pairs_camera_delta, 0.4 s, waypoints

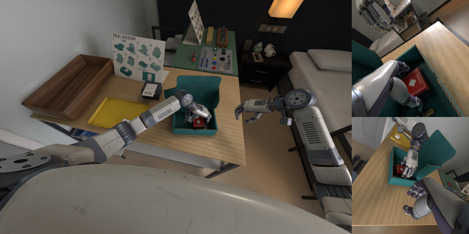R 340 9 606, 0 55 84, -85 -44 29, 31, tips 15 24 124, 21 70 125, 4 70 126, -12 70 122, -27 72 109. L 140 26 726, 0 54 84, -100 0 -1, 80, tips 15 2 125, 21 -94 126, 4 -93 126, -12 -93 121, -27 -94 108. Base. Head 11 57. Camera 1542, 0 -54 -84

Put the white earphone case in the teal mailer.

R: position x=+0 y=+0 z=+0 grip=+1 thumb thumb_x=+0 thumb_y=+0 thumb_z=+0 index index_x=+0 index_y=+0 index_z=+0 middle middle_x=+0 middle_y=-1 middle_z=-1 ring ring_x=+0 ring_y=+0 ring_z=+0 little little_x=+0 little_y=+0 little_z=+0 | L: position x=+0 y=-12 z=-19 grip=-2 thumb thumb_x=+1 thumb_y=-2 thumb_z=+0 index index_x=+0 index_y=+0 index_z=+0 middle middle_x=+0 middle_y=-1 middle_z=+0 ring ring_x=+0 ring_y=-1 ring_z=+0 little little_x=-1 little_y=-2 little_z=-1 | base forward=+0 left=+0 turn_left=+0.0
